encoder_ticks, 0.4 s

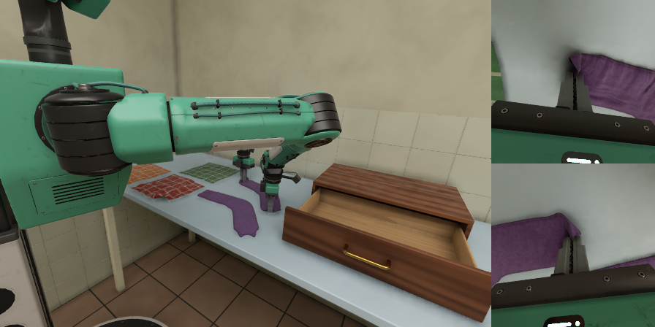R joints 94 24 -122 84 -83 58 -75, 642 -130 14, 3 2 -100, -74 -67 -4, 2. L joints 76 19 -89 52 83 -77 43, 761 167 14, 1 -3 -100, 16 -99 4, 2. Torso joints 632. Base. Camera 9 -666 462, 64 70 -31, 75 -66 4
3116,2317,657,3001,1104,2707,1195,2,2910,2261,1037,2637,2988,1170,2532,2,632,0,0,2048

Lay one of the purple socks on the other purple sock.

3187,2353,671,3076,1129,2755,1197,0,2968,2319,1027,2772,3014,1124,2620,0,630,0,0,2048
